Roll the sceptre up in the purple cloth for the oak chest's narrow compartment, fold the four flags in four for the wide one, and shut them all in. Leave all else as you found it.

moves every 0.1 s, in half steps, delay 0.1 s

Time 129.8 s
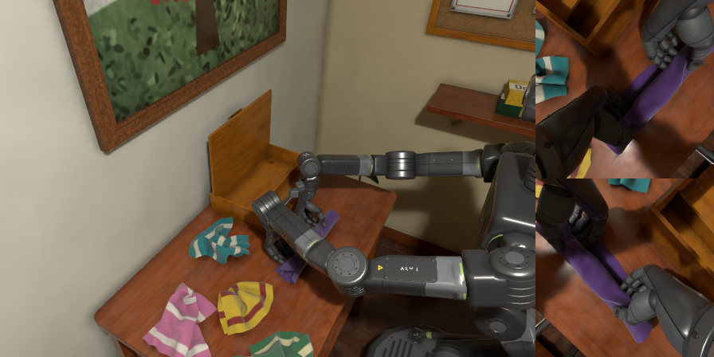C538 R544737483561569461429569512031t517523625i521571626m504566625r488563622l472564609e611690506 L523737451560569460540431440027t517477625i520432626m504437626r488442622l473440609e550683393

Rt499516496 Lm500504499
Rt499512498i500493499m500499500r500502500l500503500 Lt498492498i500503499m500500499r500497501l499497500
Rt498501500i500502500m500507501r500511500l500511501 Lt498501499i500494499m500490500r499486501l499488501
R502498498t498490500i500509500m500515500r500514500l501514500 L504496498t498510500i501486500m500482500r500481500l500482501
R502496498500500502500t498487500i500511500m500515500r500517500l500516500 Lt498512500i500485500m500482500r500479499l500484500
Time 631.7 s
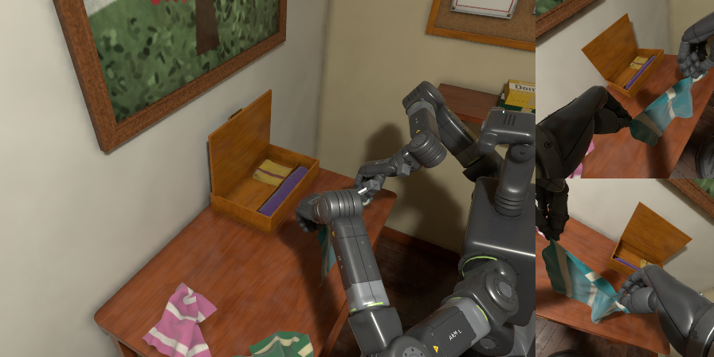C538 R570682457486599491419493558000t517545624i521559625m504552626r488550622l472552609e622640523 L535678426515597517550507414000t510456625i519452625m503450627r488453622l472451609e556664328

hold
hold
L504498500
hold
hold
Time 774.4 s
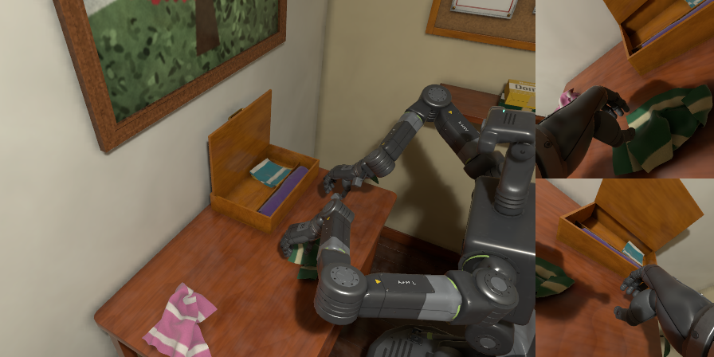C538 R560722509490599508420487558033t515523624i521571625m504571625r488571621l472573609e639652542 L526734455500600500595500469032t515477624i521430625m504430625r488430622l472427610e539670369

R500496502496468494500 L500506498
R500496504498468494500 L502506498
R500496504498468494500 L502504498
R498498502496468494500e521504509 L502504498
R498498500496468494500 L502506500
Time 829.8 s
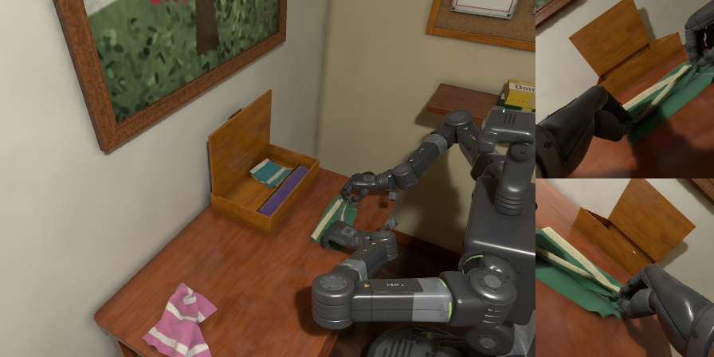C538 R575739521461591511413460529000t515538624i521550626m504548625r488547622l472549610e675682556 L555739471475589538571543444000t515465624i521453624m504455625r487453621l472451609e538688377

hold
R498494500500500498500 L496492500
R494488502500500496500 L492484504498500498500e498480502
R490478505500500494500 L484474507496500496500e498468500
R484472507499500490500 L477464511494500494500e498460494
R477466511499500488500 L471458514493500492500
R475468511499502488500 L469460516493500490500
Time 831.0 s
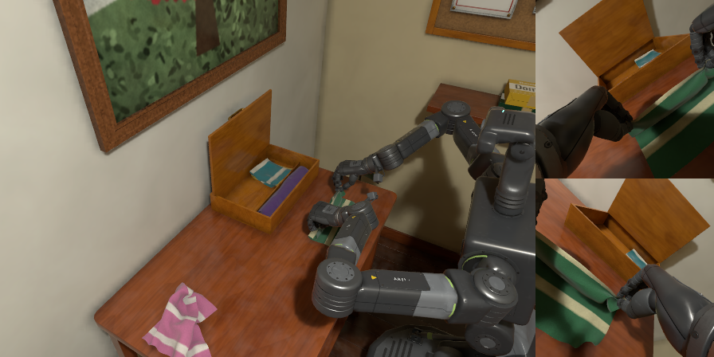C538 R566729526478597508408476530000t515538624i521550626m504548625r488547622l472549610e666672555 L543726477488595528576527441000t515465624i521453624m504455625r487453621l472451609e539674376

R465482516499500488500 L459482522493500488500e503478514
R463490516501502488500 L457488521493500488500
R463494518503502488500e453480487 L454494523493498488500
R463500520503500490500e457484487 L455502521495498488500
R463508518502500494500e463494490 L459510520497498490500
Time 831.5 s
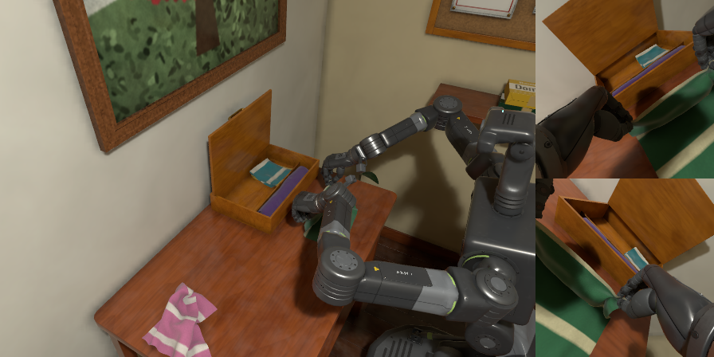C538 R557726531490599508406488531000t515538624i521550626m504548625r488547622l472549610e656666553 L532723483500598521579513440000t515465624i521453624m504455625r487453621l472451609e539669380

R469514516502500496500 L465516516498496492500
R477512513502500498500 L473514512
R488508507502500498500 L486510505500498498500
hold
hold
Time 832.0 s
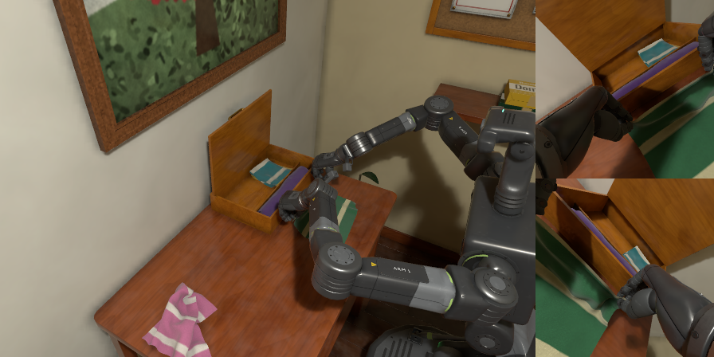C538 R550730535494599509405492531000t515538624i521550626m504548625r488547622l472549610e649666551 L523726488506598519580507441000t515465624i521453624m504455625r487453621l472451609e540671384

hold
L500498498
hold
hold
R506496494500500504500 L508496495502500502500
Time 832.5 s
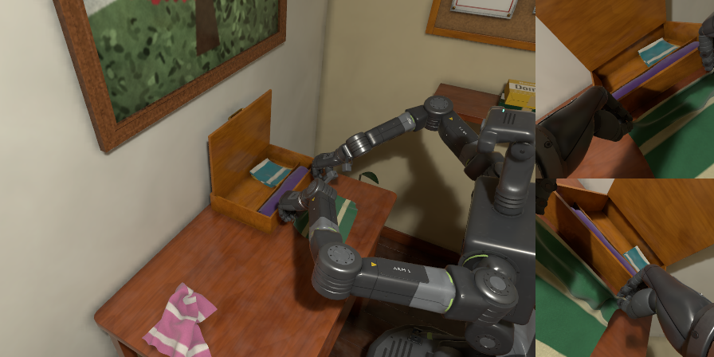C538 R550730535494599510405491531000t515538624i521550626m504548625r488547622l472549610e648666551 L523726488506598519581507441000t515465624i521453624m504455625r487453621l472451609e539671384

R513494491502500508500 L517492491504502506500
R521492489501500510500 L525490486505502510500
R525492487503500514500 L531490482507502512500
R527496486503500516500 L533494480509502515500
R527498484503500518500 L533498480509502517500
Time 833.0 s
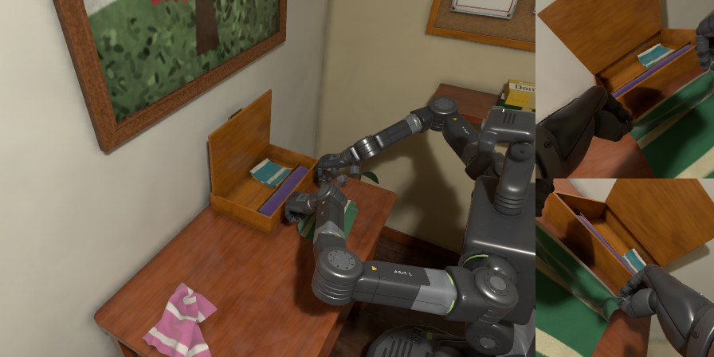C538 R554729533485598511406482530000t515538624i521550626m504548625r488547622l472549610e654668552 L529725485498597524579516440000t515465624i521453624m504455625r487453621l472451609e539671381

R527500484503500518500e534516508 L533502478509502517500e497508482
R527502484503500518500 L535504480509502515500e499506488
R527504486503500516500 L533508480509500515500
R525508486503498514500 L531512482507500512500
R523512485503498512500 L531516484505500510500
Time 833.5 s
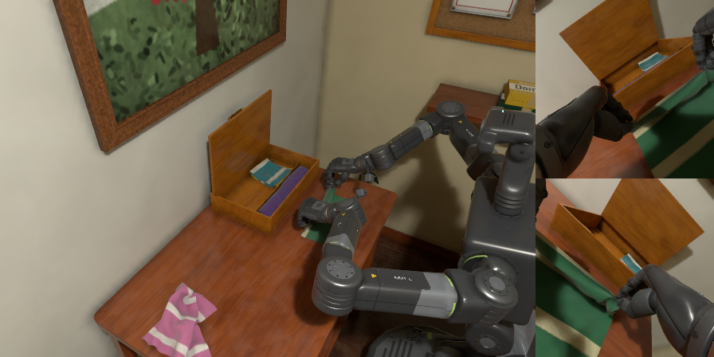C538 R560729530470594514410467530000t515538624i521550626m504548625r488547622l472549610e663673555 L537726480485594532575532442000t515465624i521453624m504455625r487453621l472451609e539674376

R523512487501500512500 L529518484505500510500
R521514487501500512500 L529520484505500510500
R521516487501500510500 L527522484505500508500
R521518487502498508500 L525524486506500506500
R519518489502498508500 L523526485506500506500e500522504
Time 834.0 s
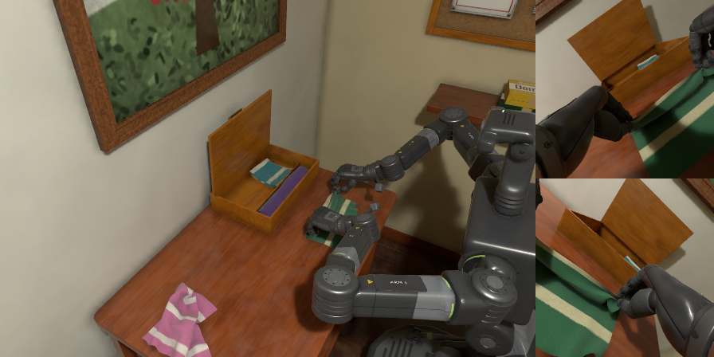C538 R565733527460590515414457529000t515538624i521550626m504548625r488547622l472549610e668679556 L544732477477590536572541444000t515465624i521453624m504455625r487453621l472451609e538680376

R517520487502498506500 L523526485504500506500e500522504
R517518489500500506500 L521524487504500504500e502524504
R515514491500500506500 L517520489504500502500
R510510493 L513516491502500502500
R506506494 L508508495
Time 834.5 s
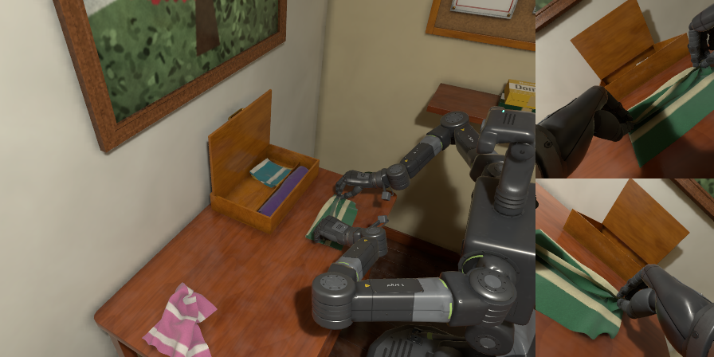C538 R569738524455588515417452528000t515538624i521550626m504548625r488547622l472549610e672684556 L549738474473588539570546445000t515465624i521453624m504455625r488453621l472451609e538687376

hold
R500498498
hold
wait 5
R496498502
R490498503
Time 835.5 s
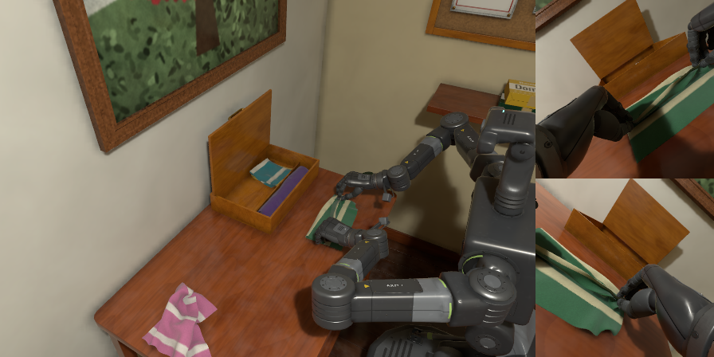C538 R569739524455588515417452527000t515538624i521550626m504548625r488547622l472549610e672685556 L549739474473588539570546445000t515465624i521453624m504455625r487453621l472451609e538688376

R486498505
R488498505
hold
hold
R500498498
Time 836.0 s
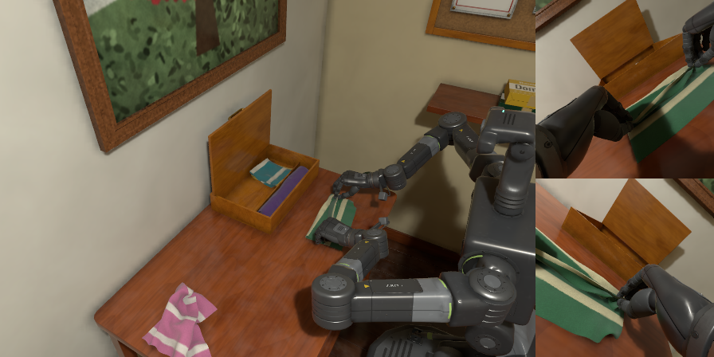C538 R567739526455588515417452527000t515538624i521550626m504548625r488547622l472549610e671685556 L549739474473588539570546445000t515465624i521453624m504455625r487453621l472451609e538688376

hold
Rt502519493i498488495
Rt502513495i499494497m500500499r499504500l499504500 Lt502488496i500503499m500497500r500496501l499496501
Rt501500499i500505500m500509500r499511501l499510500 L500496498t501498499i500491501m500488501r500489501l499490501
R502496498500500498500t501492500i501513500m500516501r500515501l499517500 Lt500505500i500485502m500486501r500485500l500484500
Rt500489501i500514500m500514501r501510500l500513500 L500494498498500498500t500508500i500483501m500483501l500487500
R500494498498500498500r501508499 Li500488500r500491500l501494499
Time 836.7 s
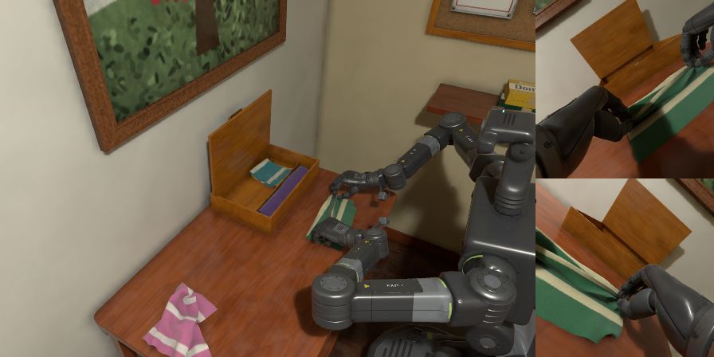C538 R566739526455588515416453528008t515536623i521558625m504559625r487559622l471561610e670684556 L549739474473588539570546445007t515466624i521443626m504444625r487442622l472439610e538688376

R500494498498500498500t500495501i500504500r500505499l501504500 L500494498498500498500t500503500i500495499m500494500l500496499
R500494498500500498500t500499500 L500496498498500498500
R500496498500500498500 Ll500497500
L502498498
hold
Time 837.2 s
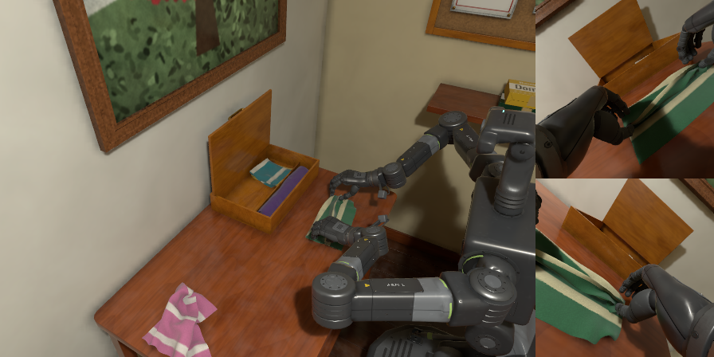C538 R566739526457589514415455528021t515529624i521565625m504565626r488565621l472567610e670684556 L549738474475589538571544444021t515471624i521435625m504435625r487435622l472433609e538687376

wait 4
L502498498
hold
hold
hold
R500498498498500494500t500503500i500496500m500497500r500497500l500496500e492488500 L500498498496500496500t500497500i500503500m500503500r500503500l500503500
R500498498497500490500i500498499m500498499r500493500l500494500e488482499 L500500498491500491500i500501500m500501500r500505500l500506500
R498496498495502486500t501510498i500495499m500497499l500494500 L498500500487498489500t501492498i500504499m500502499r500505500
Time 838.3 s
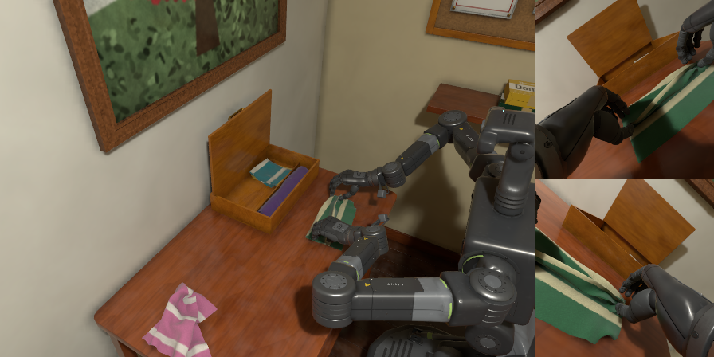C538 R566739526459590513414457528018t515530624i521563626m504563626r488564621l472565610e670683556 L549738474476590536572541443018t515470624i521436625m504437625r487436622l472434609e538686377

R498500498493502480500t500501500i500499500m500499500r500498500l500498500 L498500502483498487500t500501500i500501500m500501500r500501500l500502500
R496498500493502478500t501506498i500496499m500498499r500497500l500497500 L498498502481498485500t501496499i500503500m500502500r500503500l500503500
R498500500493502478500t499497501i500500501m500499500r500503500l500502500 L500502502481498483500t500502501i500500501r500499500l500498500e501470516
R498500500493502478500t500503500i500498500r500497500l500498500 L500502502481498485500t500498500i500501500r500503500l500502500
R498500500493502478500t501508498i500496499m500498500r500498500 L498500502481498485500t500492498i500504499m500503499r500503500l500502500
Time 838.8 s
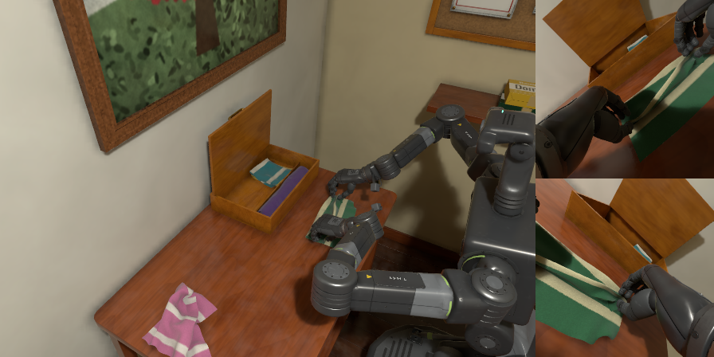C538 R566740526477597508408476532010t515535623i521560625m504561625r488560621l472561610e665677555 L549740474489597520577521440012t515466624i521439625m504439625r487440622l472438609e538681380

R498498498493502482500t500498501i500501500m500500501r500502500l500502500 L498500500485500487500t500501501i500501500m499500500r500498500l500498500
R498496498495502488500 L500500500489500491500i500499500m500499500
R500498498498502494500 L500500498494500496500
hold
hold
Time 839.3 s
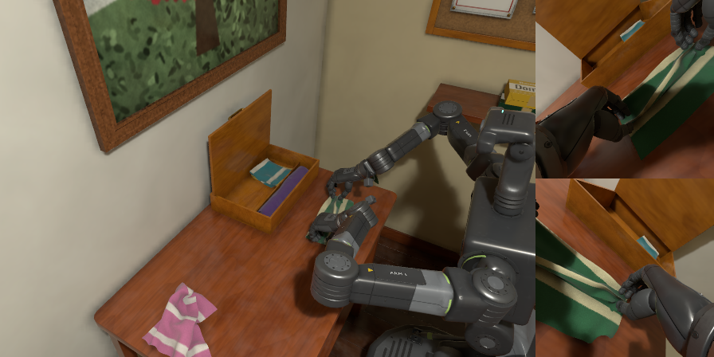C538 R566740526489599504407488534012t515533624i521561625m504561626r488562622l472563610e661673555 L549740475497599510578508438013t515467625i521439625m504439625r487439622l472436609e539677383

hold
Rt500506500i500495500m500494500r500495500l500494500 Lt500494500i500504500m500504500r500506500l500505500
hold
Rt500506500i500495500m500494500r500495500l501493499 Lt500494499i500504500m500505500r500506500l501505500
Rt500506500i500495500m500494500r500495500l501493499 Lt500494500i500504500m500505500r500506500l501506500
Rt500505500i500495500m500494500r500495500l500494500 Li500504500m500505500r500506500
Rt500507500i500494500m500494500r500495500 Lt500496500i500505500m500505500r500506500l500505500
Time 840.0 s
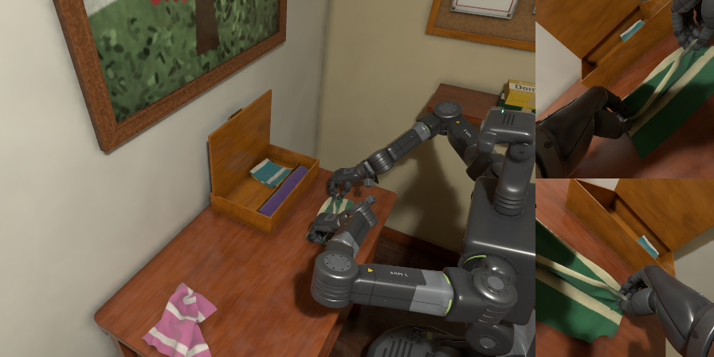C538 R566740526489599504407488534001t515539625i521556626m504554626r487556622l472556609e660673555 L549740474497599510578508438002t515461624i521443625m504444625r487445622l473442609e539677383

Rt500507499i500493499m500494499r500495500l500496500 Lt500494500i500505500m500505500r500506499l500505500
Ri500493498r500495500 Li500506499m500505500l500505500
Rt501514496i499491497m500493497r500496500 Li500507499m500505500l500504500
Rt502522493i498488496m501492496 Lt500492498i500505499m500501499
Rt503528489i498485494m501491495 Lt500485495i499508497m500503498
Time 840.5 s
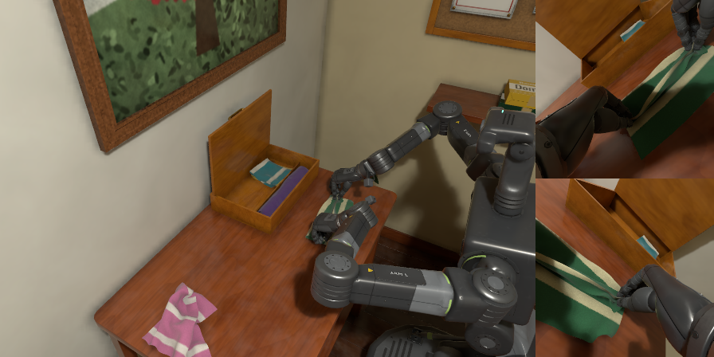C538 R566740526489599504407488534000t514539626i522552626m503550627r487548622l472549609e660673555 L549740474497599510578508438000t515459626i521446627m504449626r487453621l472450609e539677383

Rt503528489r500499500 Lt501476492i499512496m500505497
Rm501491495 Lt502473489i498515494m501507496
Rt503528489
R502498496
L502498496
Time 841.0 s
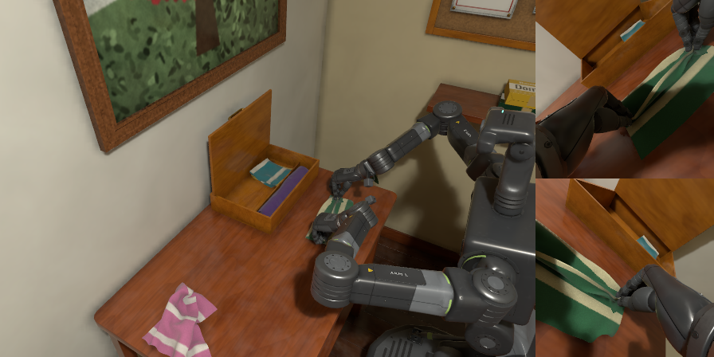C538 R566740526489599504407488534000t514540626i524550626m503550627r487547622l472549609e660673555 L549740474497599510578508438000t515457626i521446627m504449626r487453621l472451609e539677383

R504498496 Lm500507497
L502498496
R504498498 L502498496
L504498496
R504498496
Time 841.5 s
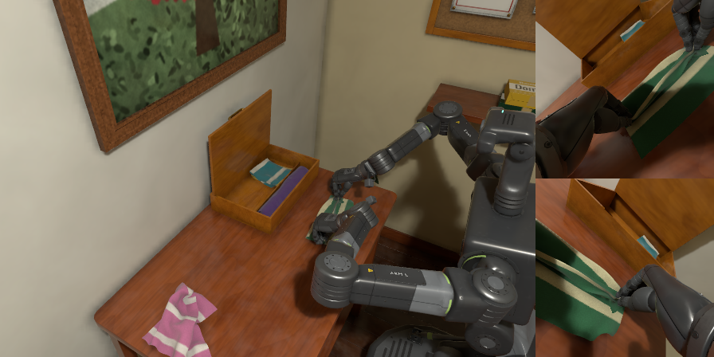C538 R567740526489599504407488534000t514540626i524550626m503550627r487547622l472549609e661673555 L550740474497599510578508438000t515457625i520445627m504449626r487453621l472451609e539677383

hold
hold
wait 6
R498490500500498500500 L496490500
R496480502502498500500 L492478502504500498500
R494468504504496502500e502482498 L486464505506500496500t503475490
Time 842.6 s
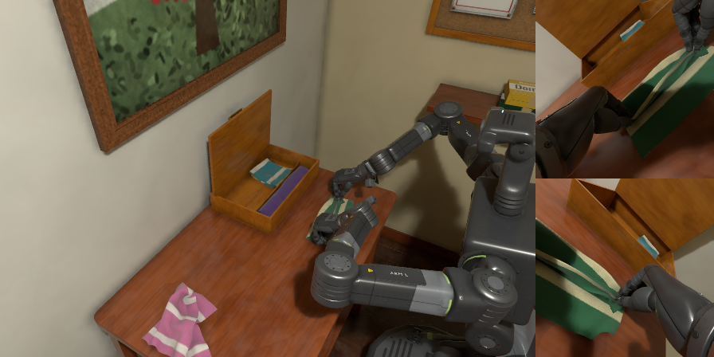C538 R567740525489599504407488534000t514540626i524550625m503550627r487547622l472549609e661673555 L550740474497599510578508438000t515457625i520445627m504449626r487453621l472451609e539677383

R490462505504494502500e500476496 L479456509508500496500
R488460505504496500500e500480498 L477452511508502498500
R490462505504498500500e498486498 L477452511506500500500
R490462503506498502500e498486498 L477454511506500500500
R490460505506498502500e496480496 L477454513506500500500
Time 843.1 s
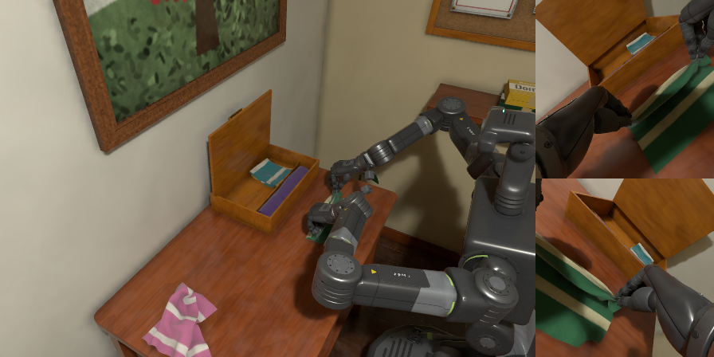C538 R564731527488599507406486530000t514540626i524550625m503550627r487547622l472549609e662668554 L545729477499599515578510439000t515457625i520445627m504449626r487453621l472451609e539673380

R490460505506498502500e496482496 L477452511506500500500
R490462505504498500500 L479454511506502500500
R492468504504498500500 L481462509
R494476502 L488474505502500498500
L494486502
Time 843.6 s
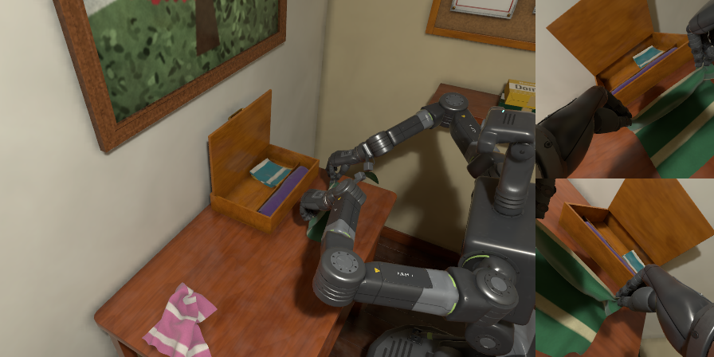C538 R561722529486598511405484528000t514540626i524550625m503550627r487547622l472549609e661664553 L539718481499598520578513439000t515457625i520446627m504449626r487453621l472451609e539668378

R500494498 L498492500502500500500
hold
R500496498
hold
hold
hold
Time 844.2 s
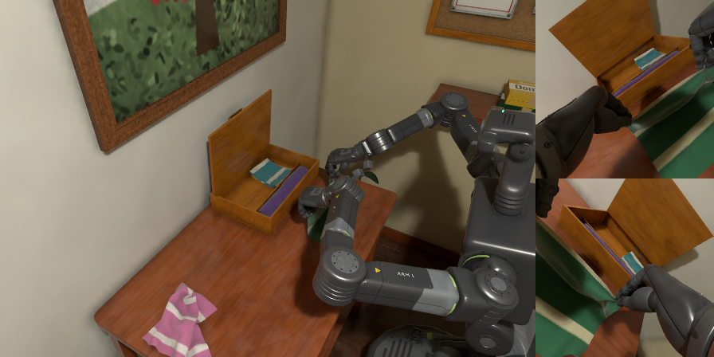C538 R561720530486598511405483528000t514540626i524550625m503550627r487547622l472549609e661664553 L538716481500598521578513439000t514457625i520446627m504450626r487453621l472451609e539668378

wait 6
R498486500502500502500 L496486500
R494474502504498502500 L492474504e504482504
R490460505506498502500 L485460509
R486450507506498502500 L479450511
R484446507506500504500 L475446511
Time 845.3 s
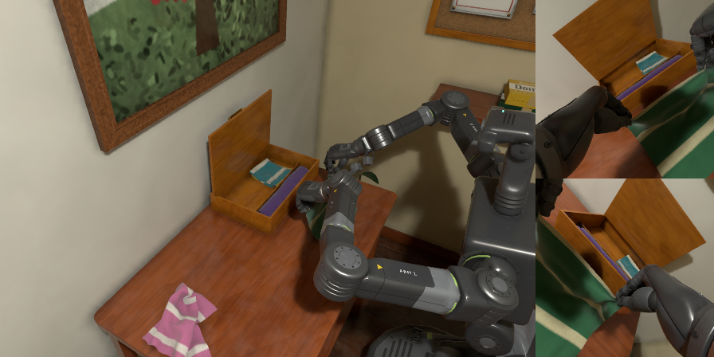C538 R559715531484598514405481526000t514540626i524550625m503550627r487547622l472549609e661662553 L535711483500598521578513439000t514457625i520446627m504450626r487453621l472451609e540665379

R482444507506498504500 L475446511502500498500
R484446507506498504500e495476492 L477446511
R482446507506498504500 L477444511502500500500
R479446509508498504500 L475446513
R477446511510496505500 L473448512504500502500e507478512
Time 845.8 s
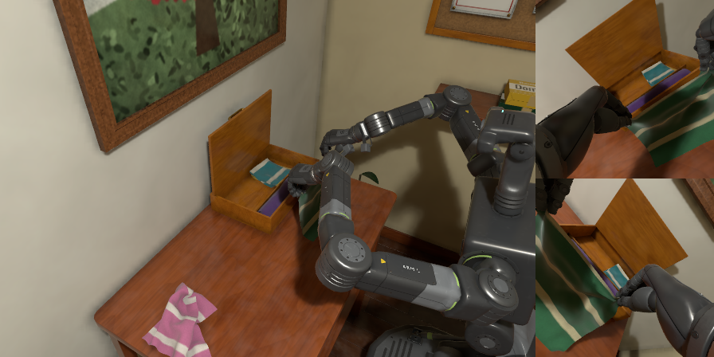C538 R554701534481596518406476524000t514540626i524550625m503550627r487547622l472549609e660657551 L529697486500598522578513439000t514457625i520446627m504450626r487453621l472451609e541660381

R475448513510494507500 L471448512506500502500
R475450511510494507500 L473450512506500502500
R477460509508496506500 L479460511
R484470507506498504500 L484470505502500502500
R492484504504498502500 L492484502
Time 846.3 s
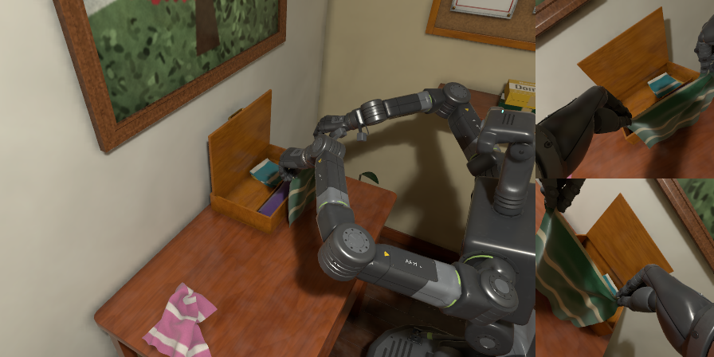C538 R547689537475594525406470518000t514540626i524550625m503550627r487547622l472549609e657653549 L522685490499597525578516439000t514457625i520446627m504450626r487453621l472451609e543656384

R500492498
L502496498502500500500
hold
L500498496
R500498498
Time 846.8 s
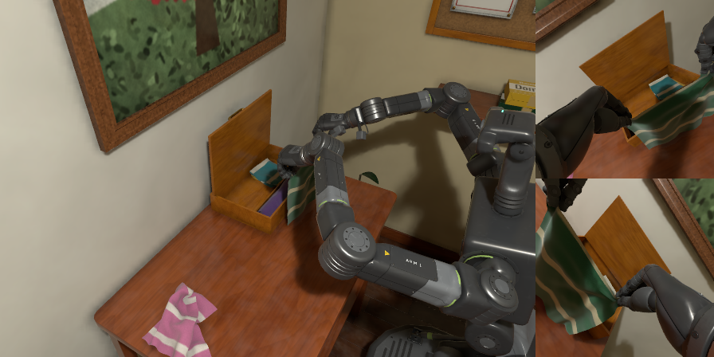C538 R547688538474593526406469517000t514540626i524550625m503550627r487547622l472549609e657653549 L521684491499597526578517439000t514457625i520446627m504450626r487453621l472451609e543656385

hold
hold
hold
hold
hold
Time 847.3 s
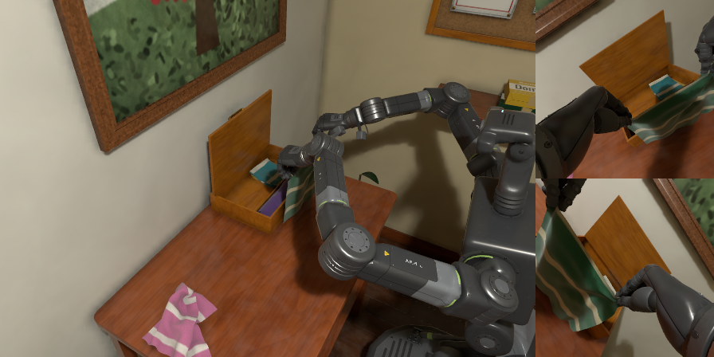C538 R547688538474593526406469517000t514540626i524550625m503550627r487547622l472549609e656653549 L521684491499597526578517439000t514457625i520446627m504450626r487453621l472451609e543656385

hold
hold
hold
hold
hold
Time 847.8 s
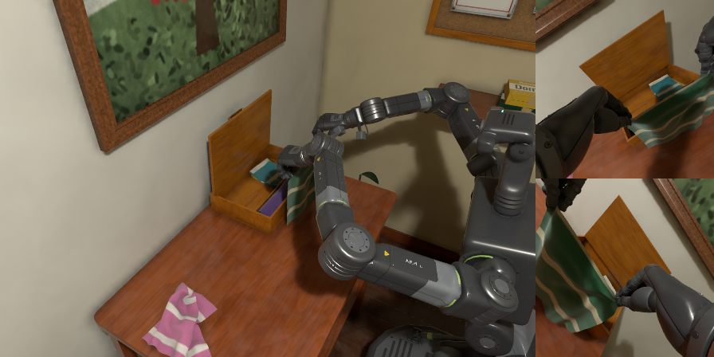C538 R547688538474593526406470517000t514540626i524550625m503550627r487547622l472549609e656653549 L521684491499597526578517439000t514457625i520446627m504450626r487453621l472451609e543656385

hold
hold
hold
hold
hold
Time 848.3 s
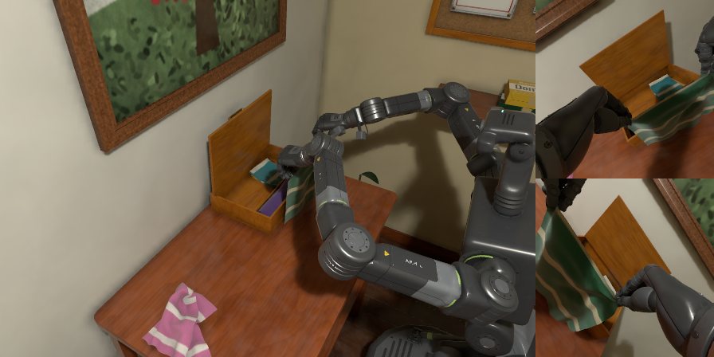C538 R547688538474593526406470517000t514540626i524550625m503550627r487547622l472549609e656653549 L521684491499597526578517439000t514457625i520446627m504450626r487453621l472451609e543656385

hold
hold
hold
hold
hold
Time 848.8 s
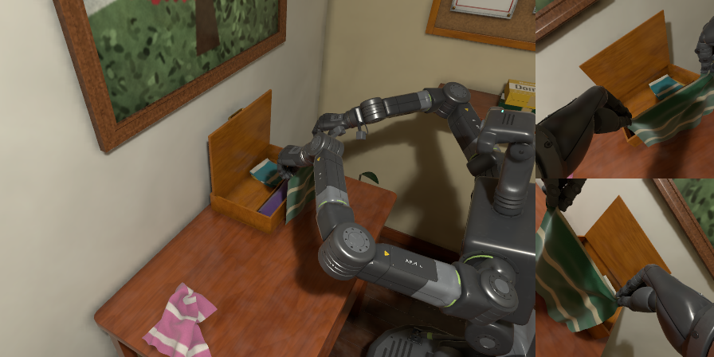C538 R547688538474593526406470517000t514540626i524550625m503550627r487547622l472549609e656653549 L521684491499597526578517439000t514457625i520446627m504450626r487453621l472451609e543656385

hold
hold
hold
hold
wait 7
R496506500 L504504496
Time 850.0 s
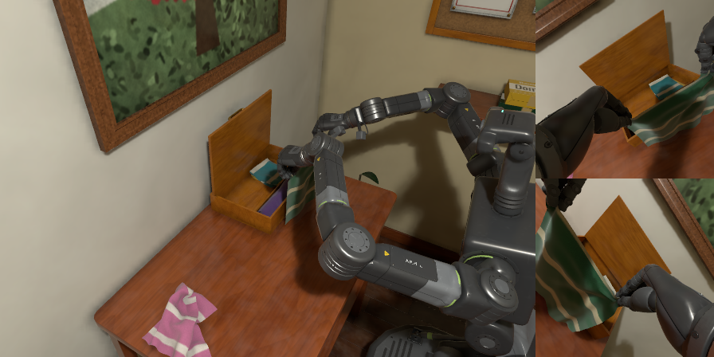C538 R547688538474593526406470517000t514540626i524550625m503550627r487547622l472549609e656653549 L521684491499597526578517439000t514457625i520446627m504450626r487453621l472451609e543656385

R494514502 L506512494
R494526502e492508502 L510522493
R496532500500502500500e494508502 L517528489
R510534493498504502500e502510504 L527530484502500502500
R525528484498504502500 L533528480504500504500
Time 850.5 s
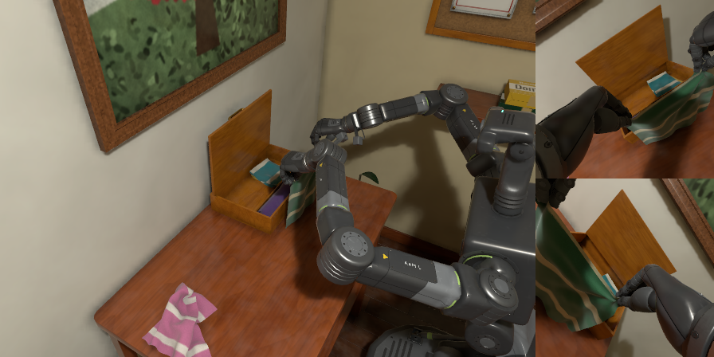C538 R545694538475593526406470518000t514540626i524550625m503550627r487547622l472549609e655654549 L524690489499597526578517439000t514457625i520446627m504450626r487453621l472451609e542658383

R533522480498504502500 L535524480504500506500
R535524480498504500500 L533526480502500504500
R533526482496504500500 L531526482
R533526482 L529528482500500502500
R535526480496502500500 L529528482500500504500e499504490
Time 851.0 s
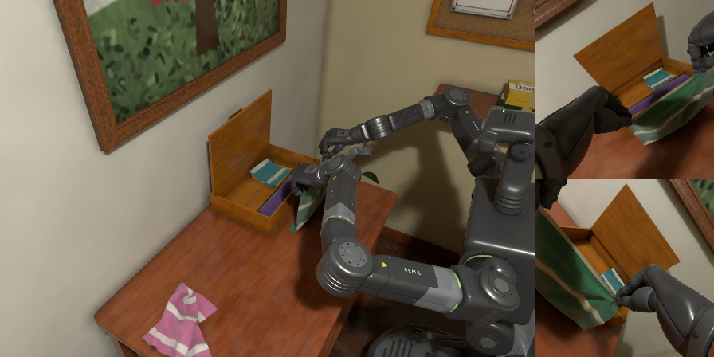C538 R554702534475594524407469522000t514540626i524550625m503550627r487547622l472549609e660658551 L532697485495596528577521440000t514457625i520446627m504450626r487453621l472451609e541660378

R535526480496502500500 L531528482502500504500
R535526480 L533526482
R533524480498500498500 L531526482500502502500
R533526480496500498500e516508503 L531526482
R533526482496502498500e516508503 L531526482
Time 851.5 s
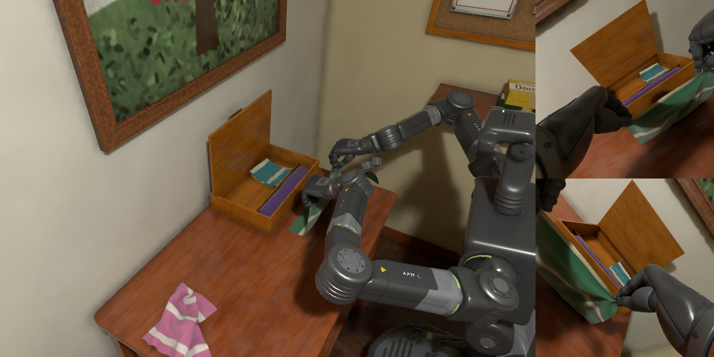C538 R563709529475594522408470524000t514540626i524550625m503550627r487547622l472549609e665662553 L540705481492596528576524439000t514457625i520446627m504450626r487453621l472451609e541663375

R533524482e514510503 L533526480
R533526480498500498500e514510503 L533528480498502500500
R533524480496500498500e514514503 L531526480
R535526480496500496500e514514503 L533526480
R533524480 L533526482
